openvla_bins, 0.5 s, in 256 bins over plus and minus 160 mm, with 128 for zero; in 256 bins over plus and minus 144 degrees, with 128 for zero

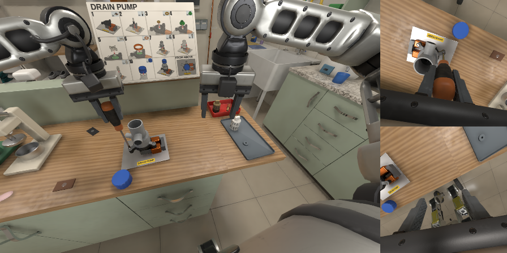R 78 -37 352, 0 72 69, 100 5 -5, 68. L -230 -30 379, 0 74 67, -93 25 -27, 29. Base. Head -20 44. Camera 470, 0 -72 -69

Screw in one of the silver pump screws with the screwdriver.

128 128 128 128 128 128 157 127 129 128 128 169 168 0 128 128 128 128 128
